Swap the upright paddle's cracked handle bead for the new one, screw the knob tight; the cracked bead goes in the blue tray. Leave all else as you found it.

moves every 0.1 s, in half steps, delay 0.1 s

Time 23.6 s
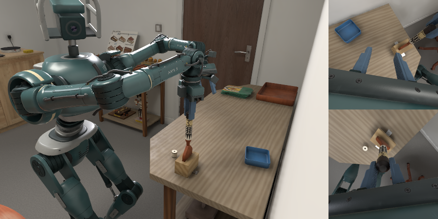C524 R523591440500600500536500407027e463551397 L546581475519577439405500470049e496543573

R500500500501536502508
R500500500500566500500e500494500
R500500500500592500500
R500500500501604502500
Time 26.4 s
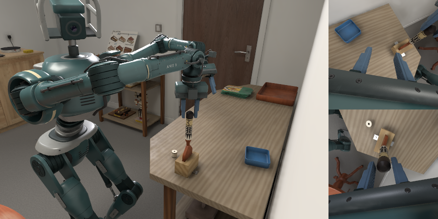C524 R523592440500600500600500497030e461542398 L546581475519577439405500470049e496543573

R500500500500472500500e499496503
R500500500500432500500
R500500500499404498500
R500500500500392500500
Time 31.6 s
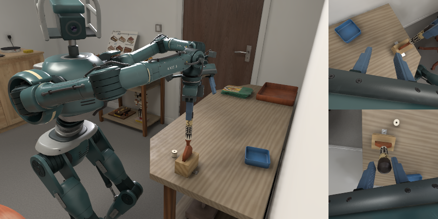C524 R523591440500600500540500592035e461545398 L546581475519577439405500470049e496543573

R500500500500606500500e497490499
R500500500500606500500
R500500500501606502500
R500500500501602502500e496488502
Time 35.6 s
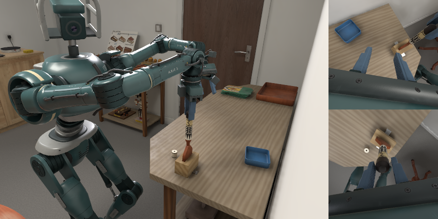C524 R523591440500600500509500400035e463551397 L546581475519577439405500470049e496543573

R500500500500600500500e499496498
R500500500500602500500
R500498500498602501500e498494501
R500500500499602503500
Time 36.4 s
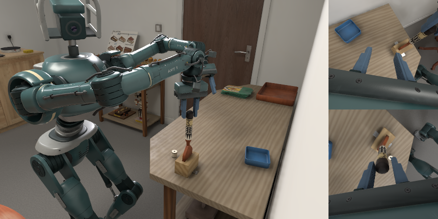C524 R523591440500600500401500489035e463549397 L546581475519577439405500470049e496543573

R500500500501602502500
R500500500500602500500
R500500500498602501500
R500500500499602503500e496490502
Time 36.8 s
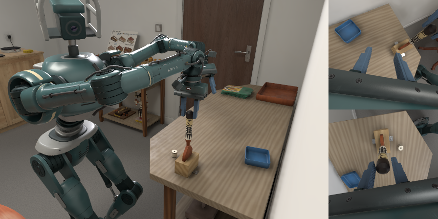C524 R523591440500600500421500562035e462548397 L546581475519577439405500470049e496543573

R500500500501602502500
R500500500500602500500
R500500500498600501500e499492503
R500500500499602503500
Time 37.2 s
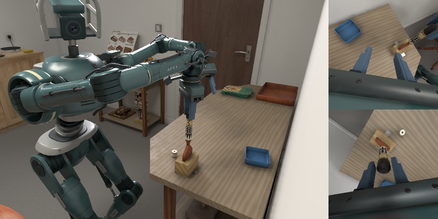C524 R523591440500600500487500599035e462546398 L546581475519577439405500470049e496543573

R500500500501602502500
R500500500500602500500e496488500
R500500500498602501500
R500498500501602502500
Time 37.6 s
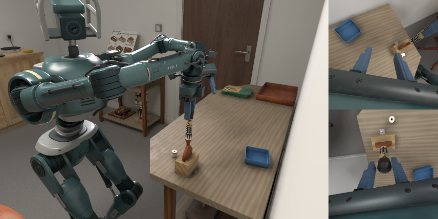C524 R523591440500600500560500580035e461544398 L546581475519577439405500470049e496543573

R500500500501602502500
R500500500498602501500e495484503
R500500500498602501500
R500498500500596500500
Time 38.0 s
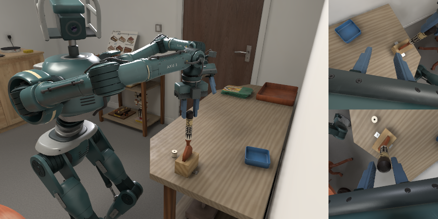C524 R523591440500600500599500514035e461542399 L546581475519577439405500470049e496543573

R500500500500574500500
R500500500500546500485
R500500500500508500500
R500500500500472500500
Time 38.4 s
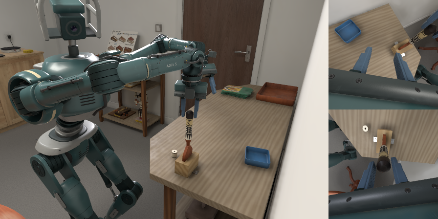C524 R523591440500600500598500479027e461541398 L546581475519577439405500470049e496543573

R500500500500434500500e500502500
R500500500500408500500
R500500500502398499500
R500500500502394499490e501506497
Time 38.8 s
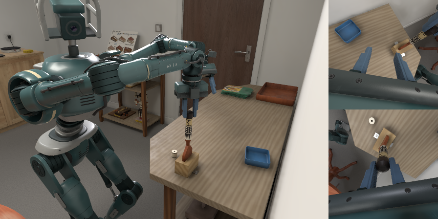C524 R523591440500600500592500540027e461543398 L546581475519577439405500470049e496543573

R500500500502394499500
R498500501499396498500
R500500500501396497500
R500502500502394499500e504508500
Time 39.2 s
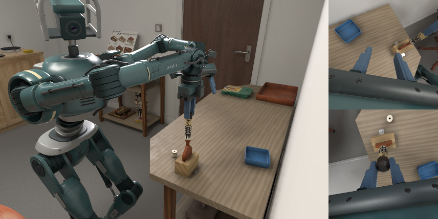C524 R523591440500600500535500594026e462545398 L546581475519577439405500470049e496543573

R500502500502394499500
R501502502502396499500
R500502500502396499500e501506497
R500502500502394499500
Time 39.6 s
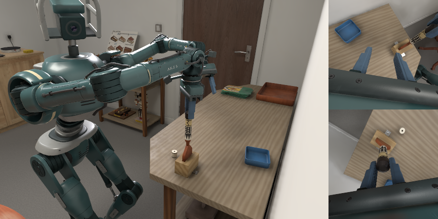C524 R523591440500600500458500591026e462546398 L546581475519577439405500470049e496543573

R498502501502394499500
R499502503502396499500
R500502500500396500500e500504500
R500502500500394500500
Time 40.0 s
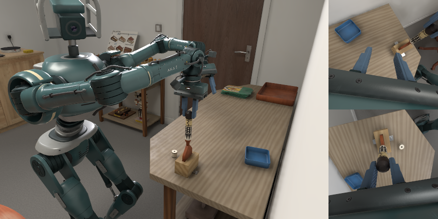C524 R523591440500600500406500533026e462548397 L546581475519577439405500470049e496543573

R500502500500394500500
R500502500500396500500e504506503
R500502500500396500500
R500502500502394499500
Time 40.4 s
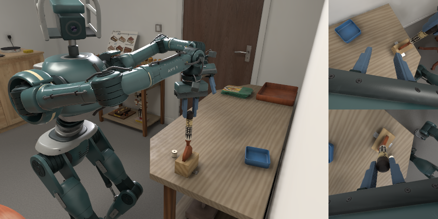C524 R523591440500600500411500455026e463549397 L546581475519577439405500470049e496543573

R500502500502394499500e502504499
R500502500500396500500
R500502500500396500500
R500502500502396499500e498502496
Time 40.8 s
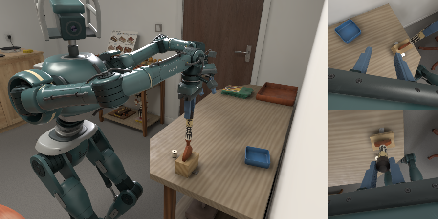C524 R523591440500600500470500405026e463551398 L546581475519577439405500470049e496543573

R500502500502394499500
R500500500502402499500
R500494500500440500500
R500488500500480500500
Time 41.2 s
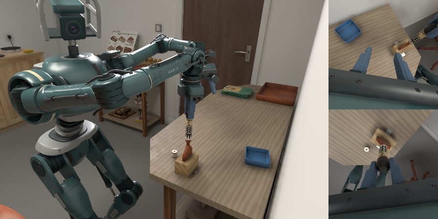C524 R523590440499600500535501406026e463551398 L546581475519577439405500470049e496543573

R500488500
hold
hold
hold
R500484500 L500500500500500500497
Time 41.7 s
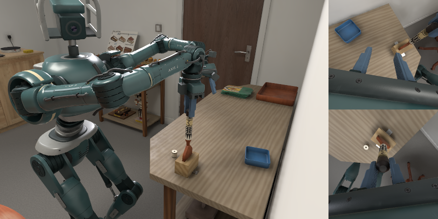C524 R523589440499600500536501407026e463551398 L546581475519577439405500470049e496543573

R499468498 L498500496
R497460490499502498500 L489500483500496500500
R493462479500506500500 L480502465500488500500
R485474449500514500500e482482462 L468504442502480499500
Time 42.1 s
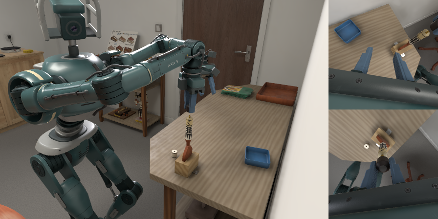C524 R523582439500600500534500406026e462547398 L545581473520577439405500468046e497541571

R474488421500522500500e469490433 L457504421499474498500e519458450
R468494404500526500500e462500418 L448504410499470498500e520450431
R468496400501528502500e459504422 L448506410500468500500e516438410
R469496401500528500500e452494430 L449504411498468501500e510432398
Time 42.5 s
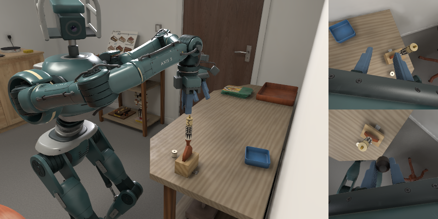C524 R517579421500600500518500402026e454546381 L535583455533577445414501450046e501529556

R470498408498526501500e450486438 L451504419498472501500e503440397
R475498430498520501500e462490457 L461504439498478501500
R486498456500514500500 L477502460498484501500
R494498480 L490500481
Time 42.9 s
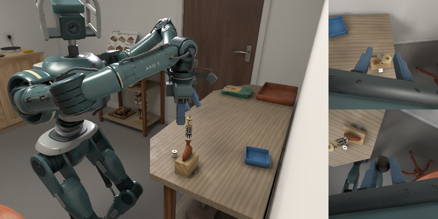C524 R511579403500600500500500400026e446544371 L525584440542577452424500435046e501520538

hold
hold
hold
hold
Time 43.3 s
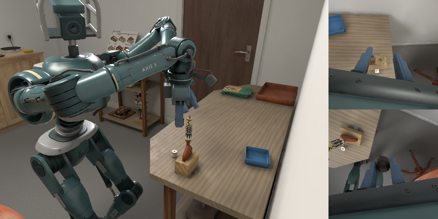C524 R511579402500600500499500400026e445544371 L525584438543577452426500433046e501520537

hold
L499516503
L499534503500500500488
L500546500
L500548500
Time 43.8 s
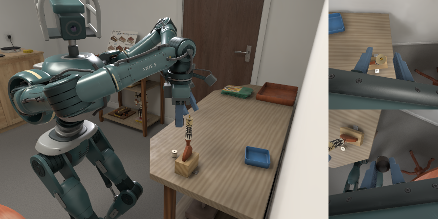C524 R511579402500600500499500400026e445544371 L524589439543577452426500433039e503522535

L498542501e510510488
L498530501
L500516500
L500506500
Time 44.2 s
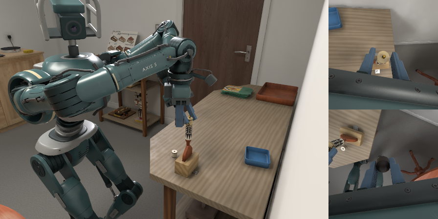C524 R511579402500600500499500400026e445544371 L524597439543577452426500433034e505524534

hold
L500500500500500500484
L500500500
hold
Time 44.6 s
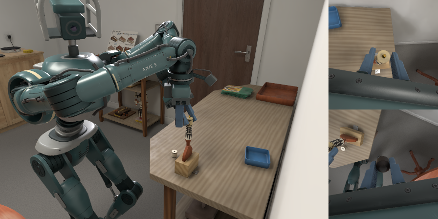C524 R511579402500600500499500400026e445544371 L524597439543577452426500433027e505524534

hold
L500500500500500500492
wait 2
L500482500
L500462500
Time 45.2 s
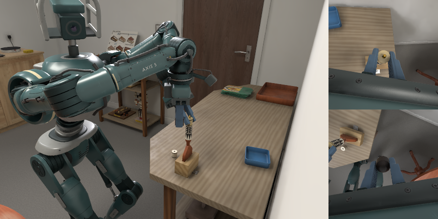C524 R511579402500600500499500400026e445544371 L524597439543577452426500433022e504524534

R500500500 L500450500
L500446500
L508450503500498500500e483480511
L521464505500496500500
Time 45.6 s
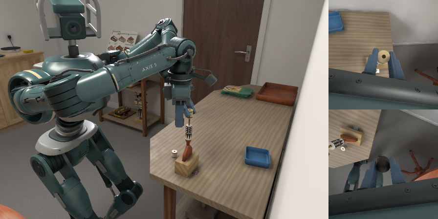C524 R511579402500600500499500400026e445544371 L524586439543577452426500433022e501520537

L548500509500492500500
L573536514500488500500
L588556517500488500500e531546499
L592558520499486498500e534556500
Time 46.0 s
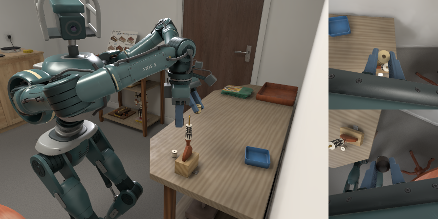C524 R511579402500600500499500400026e445544371 L537588441546577456431500428022e505525537

L590558521499486498500e530554498
L590556521499486498500e530560498
L592558520502486499500e528558492
L592558520500486500500e523548483
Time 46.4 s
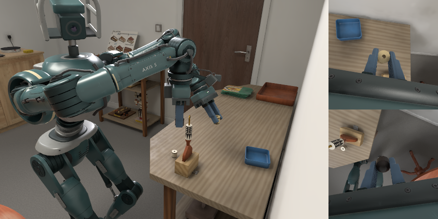C524 R511579402500600500499500400026e445544371 L557601445551577461439500421022e511538536

L589556519500486500500
L589556519499486498500
L589558519499486498500
L589556519500486500500
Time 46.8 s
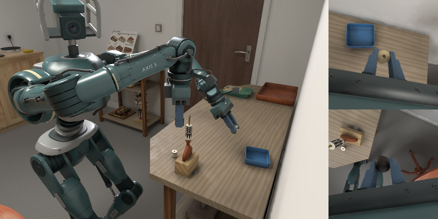C524 R511579402500600500499500400026e445544370 L577614450554577466447500415022e515548531

L588556517500486500500
L588558517499486498500
L575564515499488498500
L559568510499490498500
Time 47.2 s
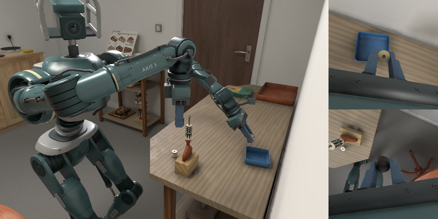C524 R511579402500600500499500400026e445544370 L596627454558577472457500410022e518562521

L534560505
L513544500500498500500
L502520499
L499504498
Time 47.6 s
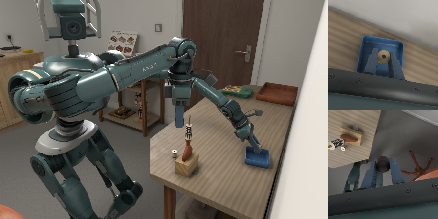C524 R511579402500600500499500400026e445544371 L603639455559577475460500408022e517570516

hold
hold
L500512500
L500524500
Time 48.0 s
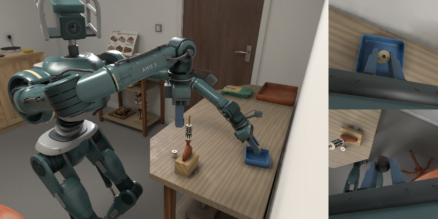C524 R511579402500600500499500400026e445544371 L603640455559577474460500408022e517571515

L500530500
L500528500
L500522500
L502514499
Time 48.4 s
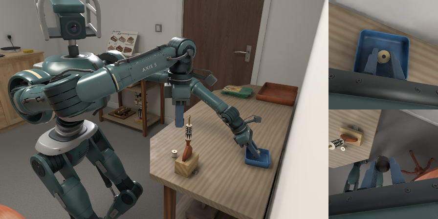C524 R511579402500600500499500400026e445544371 L603646455559577474460500408022e516575513

L500508500
hold
hold
hold
L500500500500500500514
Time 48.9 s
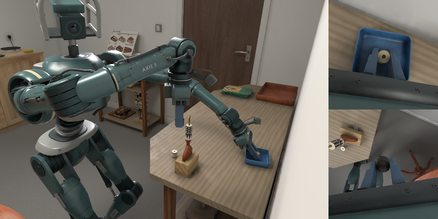C524 R511579402500600500499500400026e445544371 L603647455559577474460500408022e516576513

hold
hold
hold
L500496500
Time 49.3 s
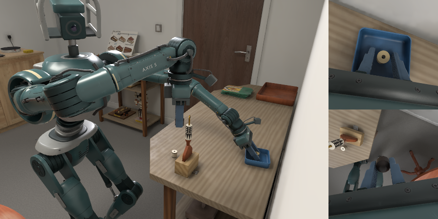C524 R511579402500600500499500400026e445544371 L603647455559577474460500408036e516576513

L500482500
L498462501500500500514
L483446507500506500500
Re500502500 L463440515500514500500e507430566
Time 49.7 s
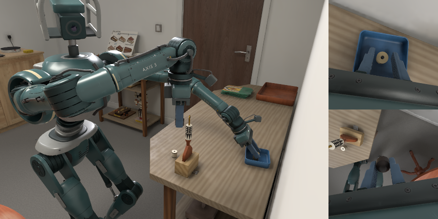C524 R511579402500600500499500400026e445544371 L602641455559577474460500409043e517570518

L436460524500524500500e502440589
L416482530500532500500e493466607
L408492532500534500500e486480607
L408492530500536500500
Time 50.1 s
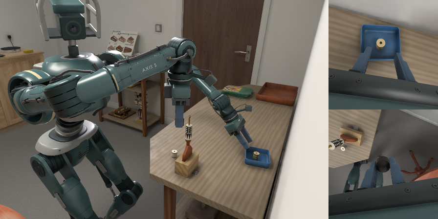C524 R511579402500600500499500400026e445544371 L587634461553576463443501418050e516560539

L406496527501536502500
L406498522499536503500
L405502516499536503500e474510570
L405502509500536500500
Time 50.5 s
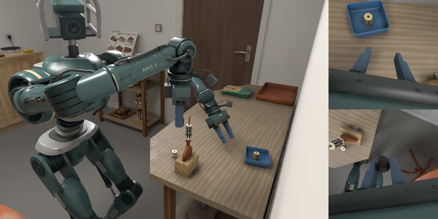C524 R511579402500600500499500400026e445545371 L567632467541576450423500436050e511560556

L404504503500534500500
L402506495501534502500
L403510487501536502500
L403512483500536500500e494498510
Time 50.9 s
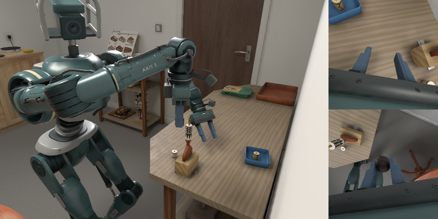C524 R511579402500600500499500400026e445545371 L546633467527577442409500458050e507561564

L403512479500534500500
L403512474501534502500
L406514475501534502500e504518498
L414512477500532500500
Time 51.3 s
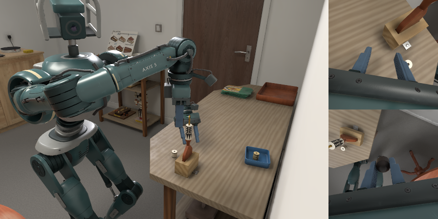C524 R511579402500600500499500400026e445544370 L524636462511577437401500483050e507562564

L433508483500524500500
L456506489500516500500
L479502495
hold
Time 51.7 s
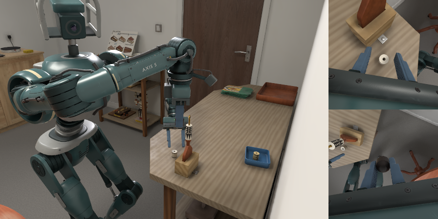C524 R511579402500600500499500400026e445544370 L511637459501577436400501499050e508564563

hold
hold
L500514500501500502490
L498528501501500502484
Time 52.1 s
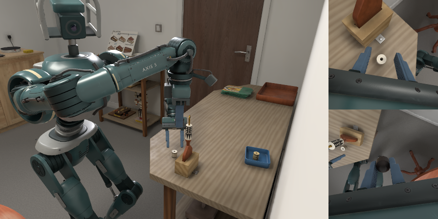C524 R511579402500600500499500400026e445544370 L511638459501577436400500499050e508564562

L498536501
L500538500
L500534500
L500526500
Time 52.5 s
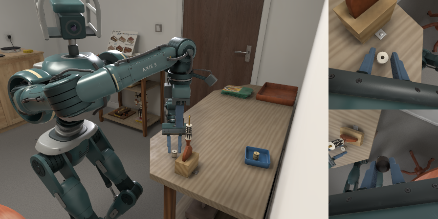C524 R511579402500600500499500400026e445544370 L511646459500577436400500499034e509568560

L500514500
hold
hold
L500500500500500500483
